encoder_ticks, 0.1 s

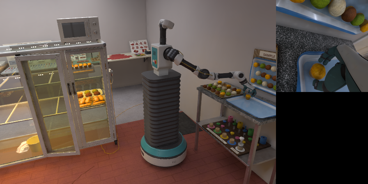R joints 49 26 41 4 -57 22, 614 -542 43, 0 0 -100, 80 -60 0, 46, tips 15 16 124, 24 77 126, 7 77 125, -10 41 60, -21 40 54. Torso joints 394. Base. Camera -850 -1792 807, 28 88 -38, 95 -32 -5
2602,2338,2513,2092,1405,2295,46,15,16,124,24,77,126,7,77,125,-10,41,60,-21,40,54,394,0,0,2048

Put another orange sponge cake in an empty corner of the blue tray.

2581,2345,2621,2110,1324,2280,57,15,12,124,24,83,125,7,81,125,-10,39,63,-21,40,56,394,0,0,2048
